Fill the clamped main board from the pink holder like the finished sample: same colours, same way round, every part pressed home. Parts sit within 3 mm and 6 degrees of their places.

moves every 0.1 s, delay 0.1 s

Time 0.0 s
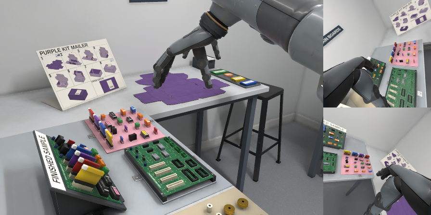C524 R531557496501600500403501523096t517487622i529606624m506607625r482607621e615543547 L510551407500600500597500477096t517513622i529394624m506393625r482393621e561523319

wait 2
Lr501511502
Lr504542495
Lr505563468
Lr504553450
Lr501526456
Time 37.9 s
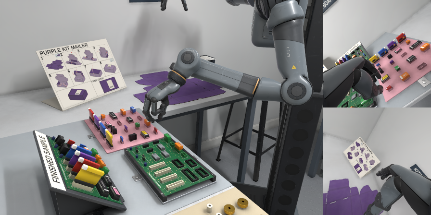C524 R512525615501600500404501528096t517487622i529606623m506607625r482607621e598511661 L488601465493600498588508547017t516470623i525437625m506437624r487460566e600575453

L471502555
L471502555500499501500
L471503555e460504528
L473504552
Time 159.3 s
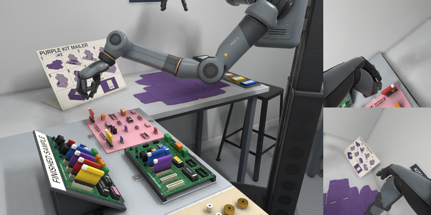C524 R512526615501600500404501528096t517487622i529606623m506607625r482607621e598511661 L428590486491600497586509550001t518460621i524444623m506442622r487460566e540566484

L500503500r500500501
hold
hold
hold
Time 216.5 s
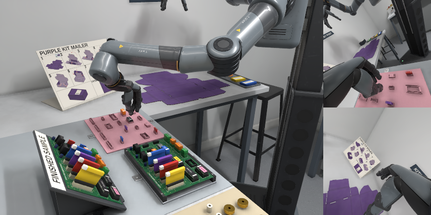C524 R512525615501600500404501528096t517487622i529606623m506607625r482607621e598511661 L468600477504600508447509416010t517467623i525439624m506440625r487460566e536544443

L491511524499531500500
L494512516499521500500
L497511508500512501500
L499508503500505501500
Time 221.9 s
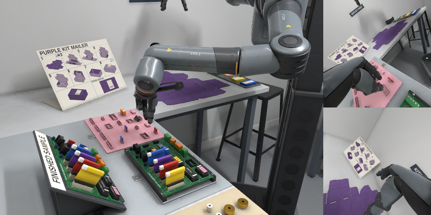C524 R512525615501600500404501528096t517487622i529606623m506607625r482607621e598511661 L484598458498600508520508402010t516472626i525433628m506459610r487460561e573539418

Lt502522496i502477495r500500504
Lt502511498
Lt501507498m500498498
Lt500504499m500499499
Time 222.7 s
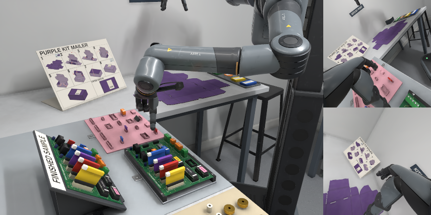C524 R512525615501600500404501528096t517487622i529606623m506607625r482607621e598511661 L485598458498600508520508402071t517513622i529395623m506456575r487460567e573539418

L490495530497487510500t500483501i499515501
L486499540496483514500t500488500i499511500
L485503543495482515500t500489500i499510500e503499499
L487506541495483513500t500490500i499511500e499511505
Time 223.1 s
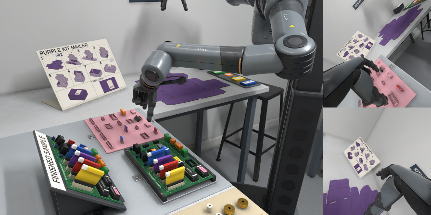C524 R512525615501600500404501528096t517487622i529606623m506607625r482607621e598511661 L480597469484599502536508407045t517495624i527411625m506456575r487460567e577539417

L488509540495485512500t500492500i499511500e501533517
L488514538495486512500t500496500i499509500
L489519534495487511500
L494518523496491507500t500499500
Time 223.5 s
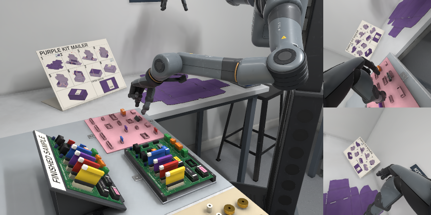C524 R512525615501600500404501528096t517487622i529606623m506607625r482607621e598511661 L474601485469594489555509417029t517485624i526423625m506456575r487460567e577550424

L498514512t500498500
L500510504t500497500
L500507500500500501500t499500500i500502500
Lt500496500i500506499m500500499r500500499
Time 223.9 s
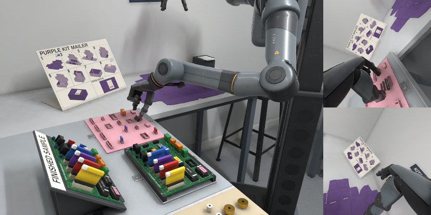C524 R512525615501600500404501528096t517487622i529606623m506607625r482607621e598511661 L472607491464592483561509421026t517484624i526426625m506456575r487460567e578561432

L501502500t500498500i500500499m500501500r500500501
L500501500t500498500i500498500m500501500r500500501
L500501500m500500501r500500501
hold
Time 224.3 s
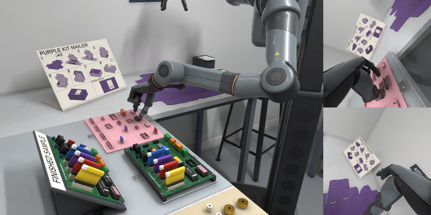C524 R512525615501600500404501528096t517487622i529606623m506607625r482607621e598511661 L472608491463592483561510421022t517481624i526429624m506456575r487460567e578561433

hold
hold
Le491486488
Le483472478
Le479466477
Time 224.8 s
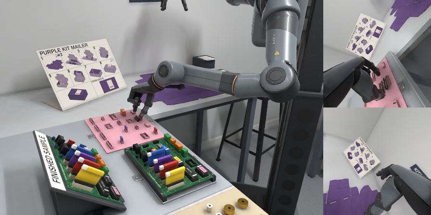C524 R512525615501600500404501528096t517487622i529606623m506607625r482607621e598511661 L472608491463592483561510421024t517481624i526426625m506456575r487460567e577559431

Le478465481
Le479467485
Le479467488
Le480469491
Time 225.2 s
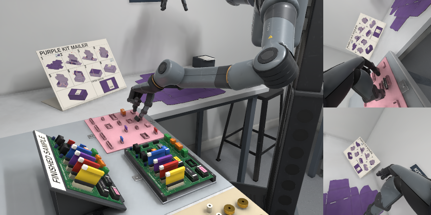C524 R512525615501600500404501528096t517487622i529606623m506607625r482607621e598511661 L472608491464592483561509421024t517481624i526426625m506456575r487460567e568545422

Le481471494
Le482473496
Le488481498
hold
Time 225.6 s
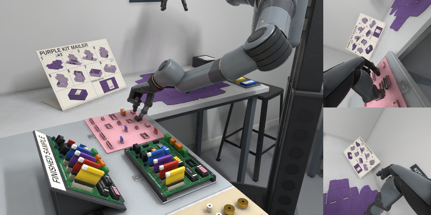C524 R512525615501600500404501528096t517487622i529606623m506607625r482607621e598511661 L472608491464592483561509421024t517481624i526426625m506456575r487460567e560533420

hold
L500499500
hold
L500500500500500501500
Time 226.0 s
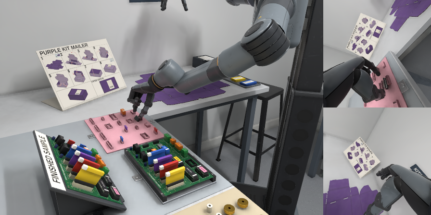C524 R512525615501600500404501528096t517487622i529606623m506607625r482607621e598511661 L472608491464592483561509421024t517481624i526426625m506456575r487460567e559531419

L501501501498500505500
L503502501496500508500
L504503501494500512500
L503503501492500515500
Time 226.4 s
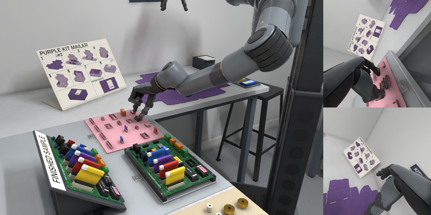C524 R512525615501600500404501528096t517487622i529606623m506607625r482607621e598511661 L472608491456588479560511421024t517481624i526426625m506456575r487460567e561534420

L503503501492499515500e518527507
L502503501492500515500
L502504502492500516500
L502505501492500516500
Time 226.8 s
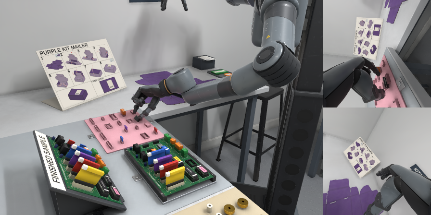C524 R512525615501600500404501528096t517487622i529606623m506607625r482607621e598511661 L472609491438573469557515420024t517481624i526426625m506456575r487460567e569546422

L502504501491500516500
L502504501491500515500
L502504502492500515500
L502504502492500515500
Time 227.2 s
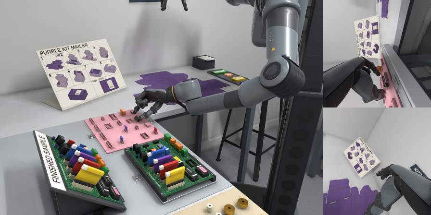C524 R512525615501600500404501528096t517487622i529606623m506607625r482607621e598511661 L473610491426555462555517418024t517481624i526426625m506456575r487460567e577556428

L502504502493500513500
L501503501495501510500
L500502500497501506500
L500501500498500503500
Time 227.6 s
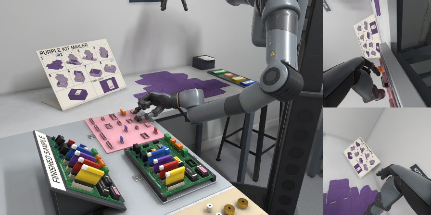C524 R512525615501600500404501528096t517487622i529606623m506607625r482607621e598511661 L473612491417535457551519416024t517481624i526426625m506456575r487460567e578560431

L500500500499500502500
hold
hold
hold
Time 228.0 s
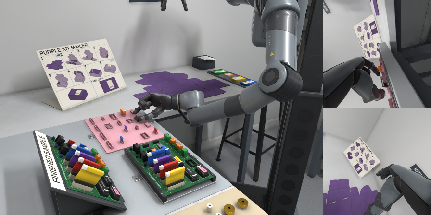C524 R512525615501600500404501528096t517487622i529606623m506607625r482607621e598511661 L473612491416532457550519416024t517481624i526426625m506456575r487460567e578561432

hold
L499501500
L499503500
L500505500
L500505500
L500505501
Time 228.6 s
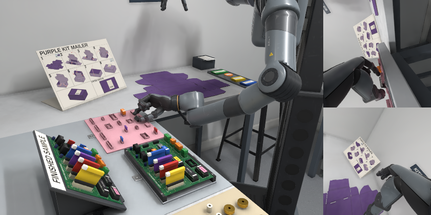C524 R512525615501600500404501528096t517487622i529606623m506607625r482607621e598511661 L473613491416532457551519416024t517481624i526426625m506456575r487460567e578561432

L500504501
L500503500
L500502500
hold
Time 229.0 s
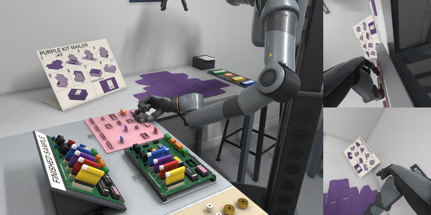C524 R512525615501600500404501528096t517487622i529606623m506607625r482607621e598511661 L472615491416532457551519416024t517481624i526426625m506456575r487460567e577561433

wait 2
Lt500494500i499506500
L501501500
Li499506500
Lt500495500i499506500
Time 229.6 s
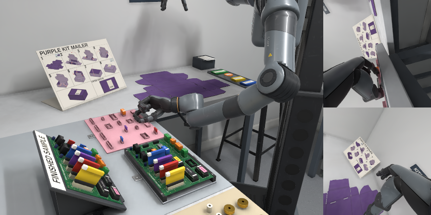C524 R512525615501600500404501528096t517487622i529606623m506607625r482607621e598511661 L472615491416533457551519416020t517479624i526429625m506456575r487460567e577562433

Li500501500
Li500505498m500500499r500500499
Lt501494498i499509497m500500497r500500497
Lt501491497i499513496
